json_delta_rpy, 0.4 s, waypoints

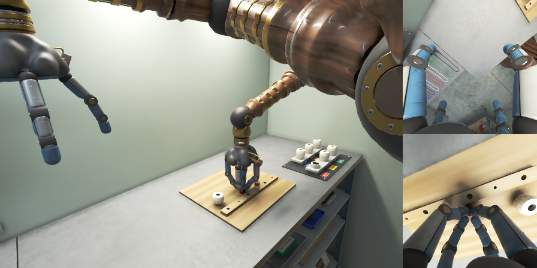R 578 -129 38, -1 0 -100, 89 45 -1, 14, tips 0 -17 179, 15 -1 177, 0 17 179, -17 0 179. L 577 454 391, 0 0 -100, 0 -100 0, 195, tips 0 110 179, 110 0 179, 0 -110 179, -110 0 179. Base. Camera 95 468 501, 74 -61 -30, -65 -76 -5

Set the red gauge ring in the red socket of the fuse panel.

{"right": {"position": {"x": 19.5, "y": -5.8, "z": -2.9}, "rotation": {"roll": -0.1, "pitch": 0.0, "yaw": 0.0}, "thumb": {"thumb_x": 0.0, "thumb_y": -0.7, "thumb_z": -0.1}, "index": {"index_x": 3.4, "index_y": 1.2, "index_z": 2.2}, "middle": {"middle_x": 0.0, "middle_y": -0.2, "middle_z": 0.0}, "ring": {"ring_x": 0.1, "ring_y": 0.0, "ring_z": 0.0}}, "left": {"position": {"x": 0.7, "y": -0.3, "z": 0.0}}, "base": {"forward": 0.1, "left": 0.0, "turn_left": 0.0}}
